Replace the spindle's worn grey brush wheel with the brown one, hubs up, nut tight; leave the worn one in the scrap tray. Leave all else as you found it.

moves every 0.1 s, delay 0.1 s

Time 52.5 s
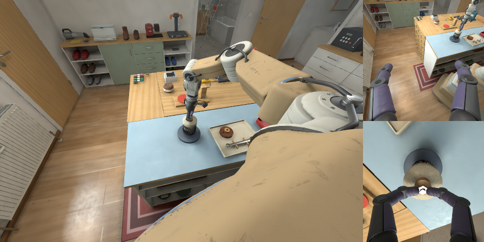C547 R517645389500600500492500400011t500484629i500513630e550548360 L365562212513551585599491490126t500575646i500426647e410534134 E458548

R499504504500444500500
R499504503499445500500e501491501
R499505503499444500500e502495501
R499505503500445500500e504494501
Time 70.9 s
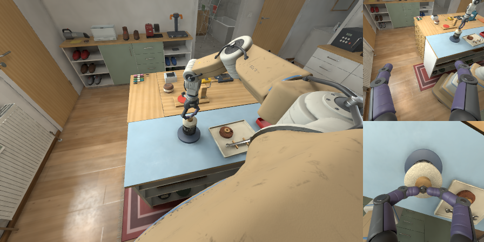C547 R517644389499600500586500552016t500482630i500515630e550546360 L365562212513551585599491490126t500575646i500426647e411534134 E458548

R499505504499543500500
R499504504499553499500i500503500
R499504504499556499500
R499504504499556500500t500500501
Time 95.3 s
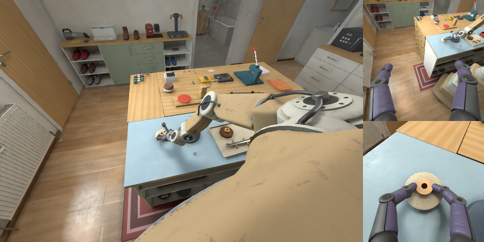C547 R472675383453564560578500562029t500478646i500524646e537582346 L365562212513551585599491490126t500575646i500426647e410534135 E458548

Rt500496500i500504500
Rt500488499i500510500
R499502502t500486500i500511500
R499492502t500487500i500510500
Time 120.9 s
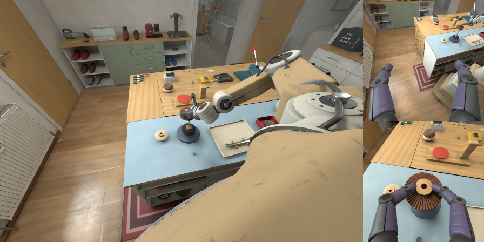C547 R516629388475564573595501531029t500478645i500523646e586552353 L365562212514551585599491489126t500575646i500426647e410534135 E458548

R507506504t500520492i500467485
hold
hold
hold
hold
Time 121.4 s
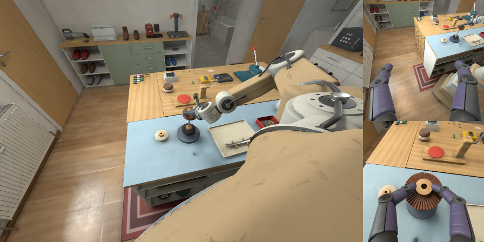C547 R517629388476564573595501531029t500478645i500523646e587552353 L365562212514551585599491489126t500575646i500426647e410534135 E458548

R501504502
R501503501
hold
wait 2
R501510502
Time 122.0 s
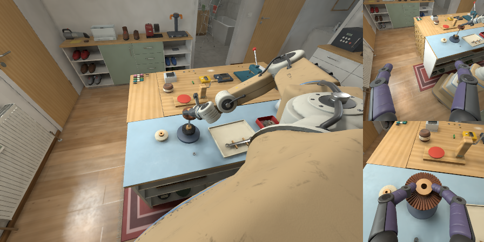C547 R517628388476564573595501531029t500478645i500523646e587552353 L365562212514551585599491489126t500575646i500426647e410534135 E458548

R500514502500500499500
R499516502
R499516501
R500522501
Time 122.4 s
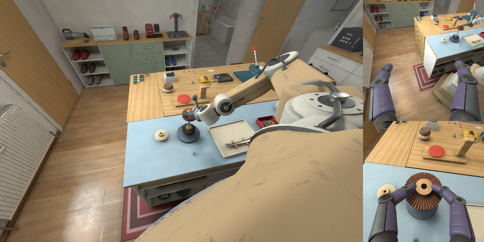C547 R516634388476564573595500531029t500478645i500523646e584554354 L365562212514551585599491489126t500575646i500426647e410534135 E458548

R500528502
R499533503
R499536503
R498531503
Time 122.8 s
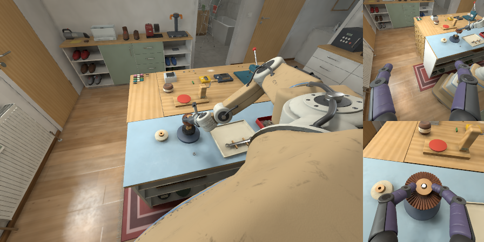C547 R517645388476564573595500531029t500478645i500523646e577560355 L365562212513551585599491490126t500575646i500426647e410534134 E458548

R498526502
R498519502
R499516502
R499512503
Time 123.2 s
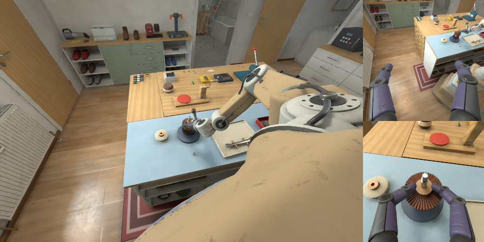C547 R517654388476564573595500531029t500478645i500523646e573565355 L365562212513551585599491489126t500575646i500426647e410534134 E458548

R499510502
hold
hold
R499503503
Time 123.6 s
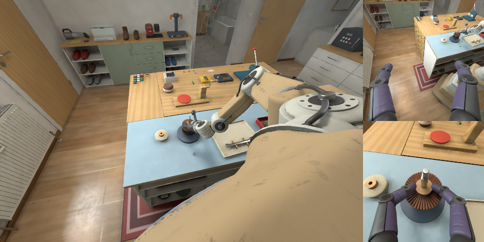C547 R517655388476564573595500531029t500478645i500523646e572566355 L365562212514551585599491489126t500575646i500426647e410534134 E458548

hold
Rt500516495i500475490
R498503502500500501500t500505499i500491498
Rt500499500i500501500
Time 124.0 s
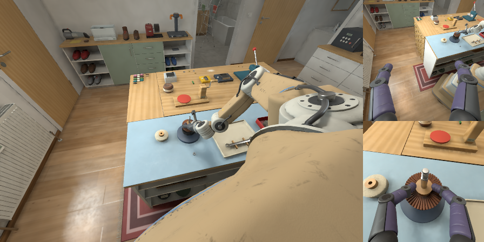C547 R517655388476564573595500531030t500477646i500524646e572566355 L365562212513551585599491489126t500575646i500426647e410534134 E458548

Rt500497500i500503500
Rt500495500i500504500
R498502504t500489500i500510500
R498500504t500491500
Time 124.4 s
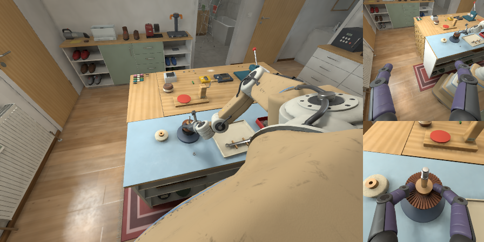C547 R517655388476564573595500531042t500470646i500529647e572566355 L365562212513551585599491489126t500575646i500426647e410534135 E458548

R498490504i500506500
R498478504i500502500
R498469503
R496466502500499500500
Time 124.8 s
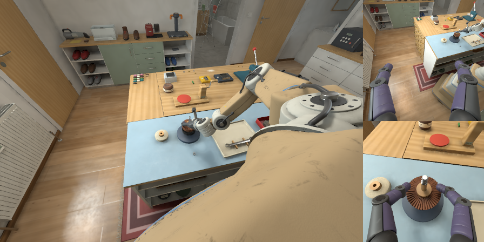C547 R517645387476564573595500531053t500465646i500535647e577561355 L365562212514551585599491489126t500575646i500426647e410534134 E458548

R487469501500498500500
R476475501500497500500
R463487499500495500500
R455499497499493499500
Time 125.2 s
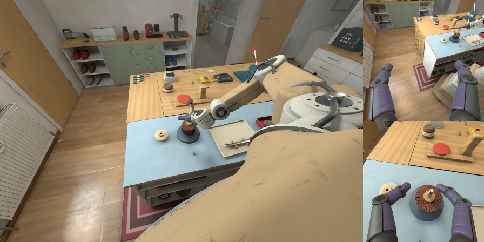C547 R505635387472564572593500537053t500465646i500535647e577557356 L365562212513551585599491489126t500575646i500426647e410534135 E458548

R451506496499492499500
R451508496499492500500
R452514495499491500500
R456521494499491500500
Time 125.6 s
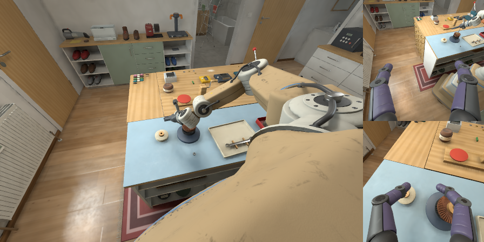C547 R486637384464564568589500546053t500465646i500535647e563561358 L365562212513551585599491490126t500575646i500426647e410534134 E458548

R466533496499491500500
R475544498499491501500
R484549499500492501500
R488549500500492500500
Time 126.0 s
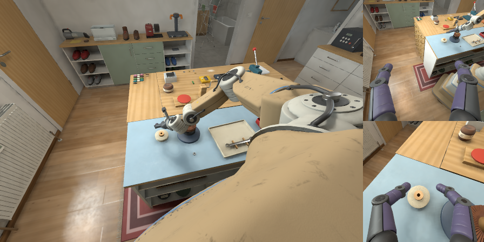C547 R474654383456564563582500558053t500465646i500535647e550569355 L365562212513551585599491490126t500575646i500426647e411534134 E458548

R491540500500493500500
R493531501500495500500
R497518501
hold
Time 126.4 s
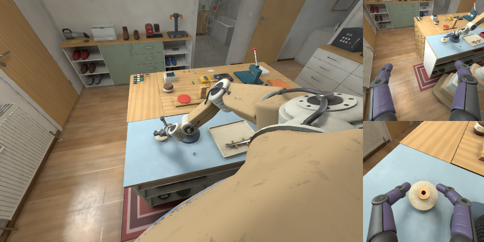C547 R471663382452564560578500562053t500465646i500535647e544575351 L365562212513551585599491490126t500575646i500426647e411534134 E458548

hold
R500504503
R500504503
R500505502
R501513503499500500500
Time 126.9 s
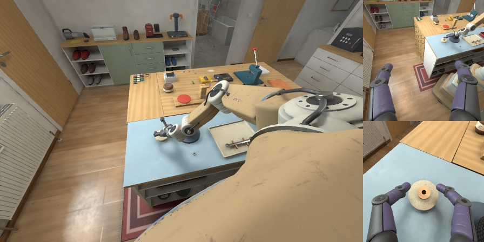C547 R472664382452564560578500562053t500465646i500535647e544576351 L365562212513551585599491489126t500575646i500426647e410534134 E458548

R501522504
R501525504
R500522503
R500519503
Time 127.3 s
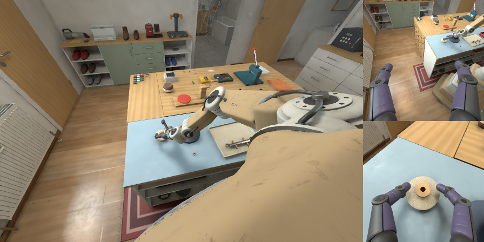C547 R472672383452564560578500563053t500465646i500535647e541581347 L365562212513551585599491490126t500575646i500426647e410534134 E458548

R500518503
R499513502
hold
hold
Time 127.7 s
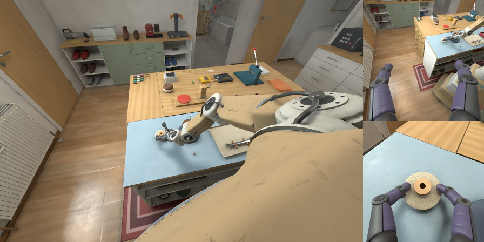C547 R472676383452564560578500563053t500465646i500535647e540584345 L365562212513551585599491490126t500575646i500426647e410534134 E458548

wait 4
R499505503
R499506503
hold
hold
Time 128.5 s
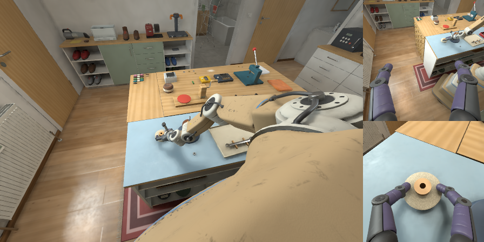C547 R472676383452564560578500562053t500465646i500535647e539585345 L365562212513551585599491489126t500575646i500426647e410534135 E458548

Rt500505500i500495500
hold
Rt500505500
Rt500505500i500495500
Rt500505500i500495500
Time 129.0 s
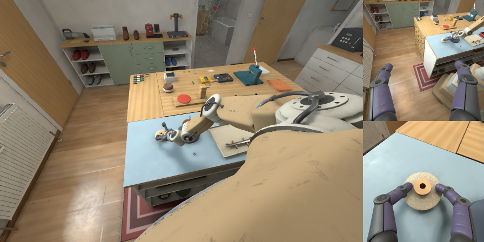C547 R472676383452564560578500562044t500471646i500532647e539585345 L365562212513551585599491489126t500575646i500426647e410534135 E458548

Rt500505500i500495500
Rt500505500i500495500
Rt500505500i500495500
Rt500506500i500495500
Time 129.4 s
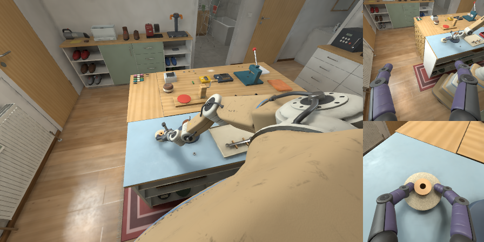C547 R472676383452564560578500562037t500474646i500528647e539585345 L365562212513551585599491489126t500575646i500426647e410534135 E458548

Rt500500499i500495500
Ri500495500
Ri500495500
Ri500495500
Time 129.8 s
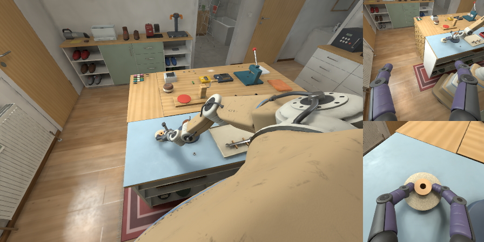C547 R472676383452564560578500562033t500473646i500523647e539585345 L365562212513551585599491490126t500575646i500426647e410534135 E458548

Rt500499500i500494500
hold
Ri500494499
Ri500498499
Rt500508498i500487496
Rt500517495i500476490
Rt500522492i500468485
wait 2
R500504501i500469485
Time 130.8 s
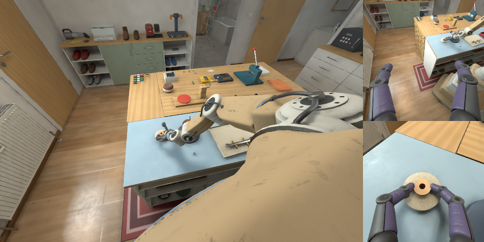C547 R472676383452564560578500562028t500475645i500520646e539585345 L365562212513551585599491489126t500575646i500426647e410534135 E458548

R500494501
R500481502
R499470504t500518494i500472487
R500465503t500521492i500469485
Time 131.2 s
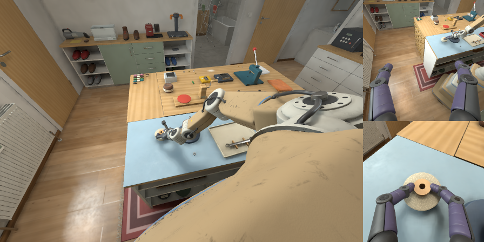C547 R472666383452564560578500562028t500475645i500519646e543578349 L365562212514551585599491489126t500575646i500426647e410534134 E458548

R502461503500502500500
R504459504499504500500
R506455505499506500500
R508453505500507500500
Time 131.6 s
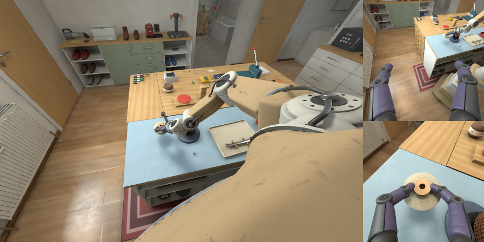C547 R475647383456565562582501558028t500475645i500519646e551567356 L365562212514551585599491489126t500575646i500426647e410534134 E458548

R513453505500509499500
R519458506499509499500
R532469509499510499500
R545485511500510499500
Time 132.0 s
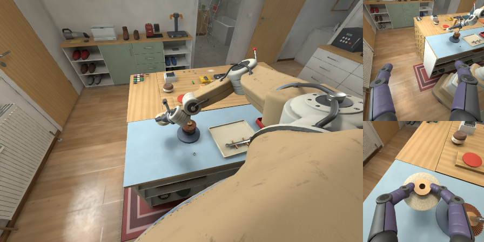C547 R482632384463565566587500549028t500475645i500519646e562559358 L365562212514551585599491489126t500575646i500426647e411534134 E458548

R554497512500509499500
R556505512500509499500
R555508510499508500500
R553509509499508500500
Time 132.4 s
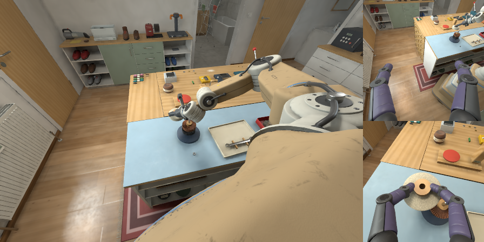C547 R503628387471565571593500538028t500475645i500519646e577556356 L365562212514551585599491489126t500575646i500426647e410534134 E458548

R544508507499506500500
R533508505500505499500
R520507504
hold
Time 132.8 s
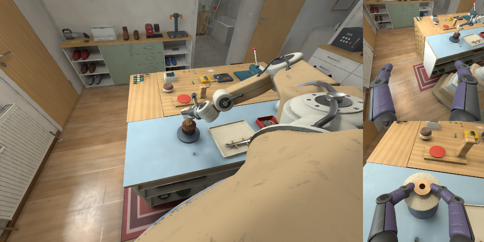C547 R517629388477565572595499531028t500475645i500519646e587554353 L365562212514551585599491489126t500575646i500426647e410534135 E458548

hold
hold
hold
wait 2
R503505502
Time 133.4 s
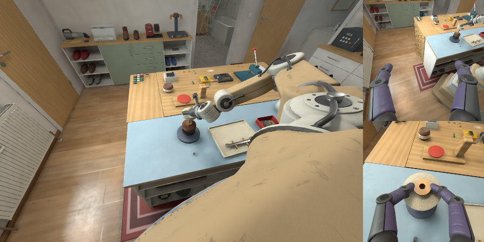C547 R517629388477565572595499531028t500475645i500519646e587554353 L365562212514551585599491489126t500575646i500426647e410534135 E458548

hold
hold
hold
R503510501499500501500
R502513501
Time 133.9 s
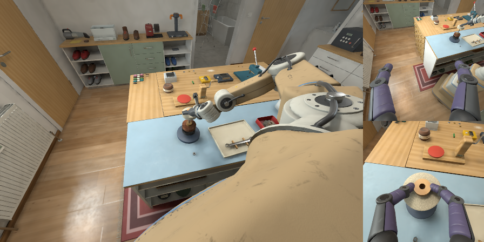C547 R517629388476565572595500531028t500475645i500519646e587554352 L365562212514551585599491489126t500575646i500426647e410534135 E458548

R502515501500500501500
R500516502
R501520502
R499522502
